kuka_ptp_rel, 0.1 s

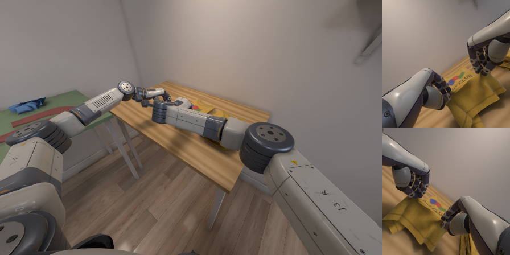R joints 87 -22 -91 58 23 -84 94, 641 232 89, 46 1 -89, 88 -14 46, 0, tips 15 39 125, 20 54 126, 3 55 126, -13 47 122, -28 49 109. L joints 73 60 -68 72 126 -42 -44, 694 336 89, 31 -38 -87, -72 50 -48, 0, tips 17 -44 121, 21 -58 125, 4 -55 124, -12 -52 121, -27 -54 109. Torso joints 534. Base. Head 17 40. Camera 131 25 455, 73 23 -65, 30 -96 0

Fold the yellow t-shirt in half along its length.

R: PTP_REL {A1 -0.81, A2 0.09, A3 0.03, A4 0.02, A5 -2.31, A6 -0.06, A7 -0.18}
R: GRIP(0.0)
L: PTP_REL {A1 -1.31, A2 -0.27, A3 1.21, A4 -0.07, A5 1.25, A6 1.12, A7 -2.09}
SET_torso({t1 2.7})
